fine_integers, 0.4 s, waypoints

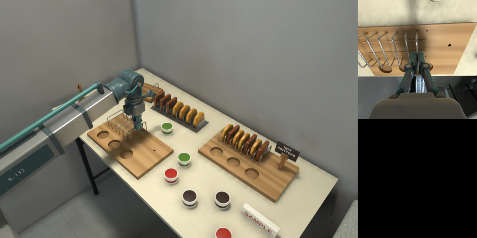R 700 48 876, 0 0 -100, 2 -100 0, 3. Base. Camera 224 -673 1636, 54 54 -65, 70 -71 0
69980,4757,87637,31410,378,-24,256,0,0,0

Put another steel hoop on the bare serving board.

69838,4730,86864,31413,376,-18,1,-22,2,0
